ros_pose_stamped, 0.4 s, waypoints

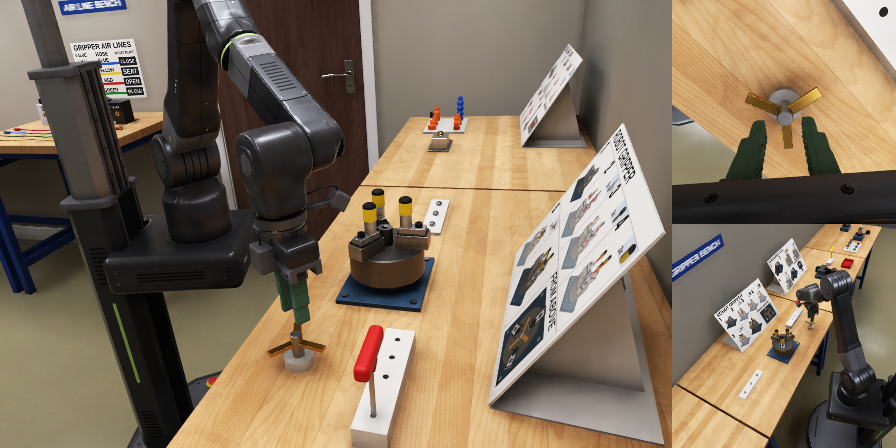R 342 -455 96, 1 1 -100, 57 -82 0, 31. Base. Camera 459 -1055 495, -7 91 -41, 100 4 -8
pose: {position: {x: 0.3417, y: -0.4549, z: 0.0958}, orientation: {x: -0.954, y: -0.299, z: -0.007, w: 0.002}}
gripper: {position: 0.0310}
base: {forward: 0.0000, left: 0.0000, turn_left: 0.000}

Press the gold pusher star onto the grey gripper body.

pose: {position: {x: 0.3412, y: -0.4550, z: 0.0841}, orientation: {x: -0.954, y: -0.299, z: -0.002, w: 0.001}}
base: {forward: 0.0000, left: -0.0001, turn_left: 0.000}
